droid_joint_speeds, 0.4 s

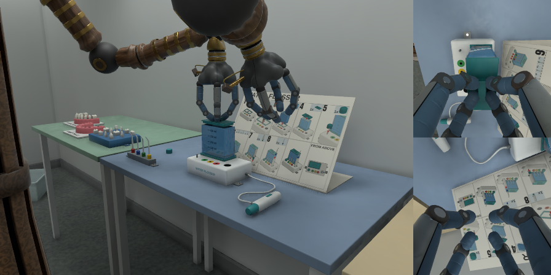R joints 91 49 -114 126 21 -80 19, 583 -354 232, 47 -11 -87, 83 40 40, 38, tips 0 -29 179, 29 0 179, 0 29 179, -29 0 179. L joints 2 33 -59 91 27 -107 -75, 564 -129 198, 2 1 -100, 71 70 2, 19, tips 0 20 177, 19 0 177, 1 -18 177, -19 1 177. Torso joints 583. Base. Camera -166 -859 365, 66 71 -23, 73 -68 -1

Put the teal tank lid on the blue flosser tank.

[0.00, 0.00, 0.00, 0.00, 0.00, 0.00, 0.00, 0.81, 0.000, 0.000, 0.000, 0.000, 0.000, 0.000, 0.000, 0.000, 0.000, 0.000, 0.000, 0.000, 0.00, -0.02, -0.01, -0.04, -0.02, 0.05, 0.00, 0.98, 0.000, 0.000, 0.000, 0.000, 0.000, 0.000, 0.000, 0.000, 0.000, 0.000, 0.000, 0.000, 0.000, 0.000, 0.000, 0.000]
